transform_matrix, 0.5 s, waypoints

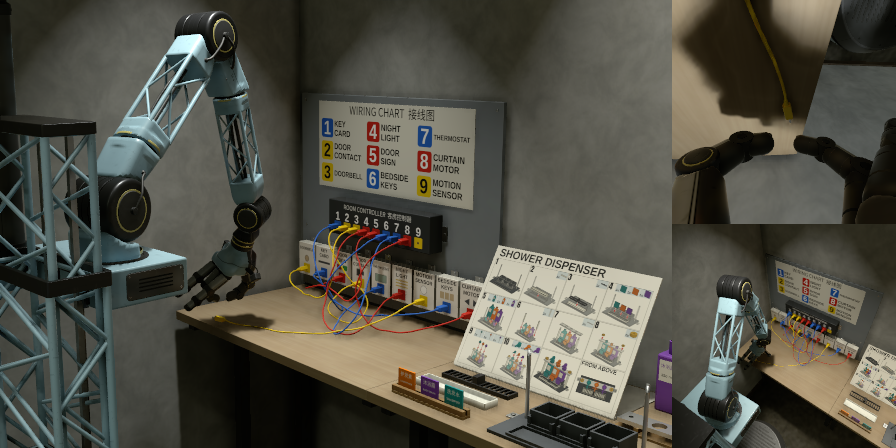R 517 216 59, -6 42 -91, -99 6 9, 23, tips 0 -24 158, 30 125 157, 0 22 160, -30 125 157. Base. Camera -884 -1632 700, 69 70 -18, 71 -70 0
matrix: -0.096 -0.994 -0.058 0.517 -0.905 0.063 0.421 0.216 -0.415 0.093 -0.905 0.059; gripper: 0.023; thumb: 0.000 -0.024 0.158; index: 0.030 0.125 0.157; middle: 0.000 0.022 0.160; ring: -0.030 0.125 0.157
base: 0.000 0.000 0.000

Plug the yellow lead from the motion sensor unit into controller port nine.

matrix: -0.056 -0.995 -0.078 0.515 -0.908 0.018 0.418 0.220 -0.414 0.094 -0.905 0.041; gripper: 0.022; thumb: 0.000 -0.025 0.158
